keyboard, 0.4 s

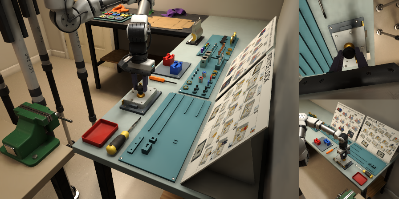R -45 462 770, 0 100 0, -90 0 44, 32. Camera 529, -1 56 83, 100 2 0

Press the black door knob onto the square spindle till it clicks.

> f6 x32
